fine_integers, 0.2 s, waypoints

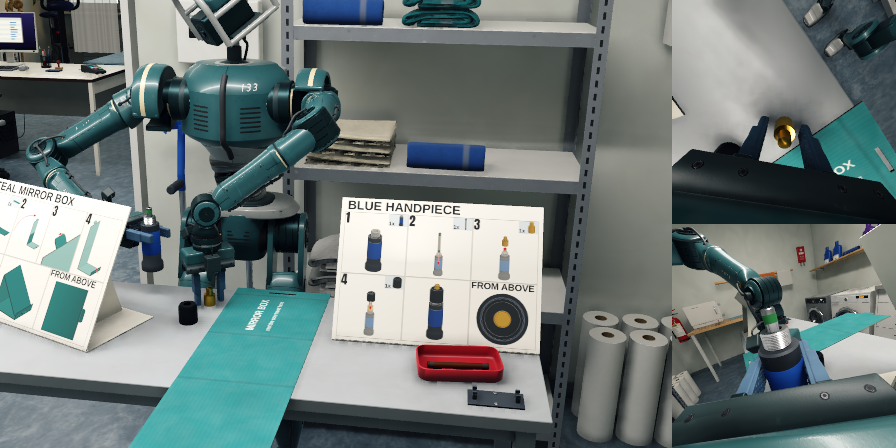R 433 -83 147, 43 90 0, 90 -43 0, 42. L 463 44 18, -1 0 -100, -58 82 0, 42. Base. Camera 2029 548 745, -94 -13 -32, -14 99 1
43253,-8260,14745,-15246,-9645,-15335,4161,46327,4395,1782,9524,-29857,10,4246,0,0,0

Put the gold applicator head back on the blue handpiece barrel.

43241,-8250,14836,-15246,-9649,-15336,3166,46342,4395,1787,9526,-29857,13,246,2,-2,0
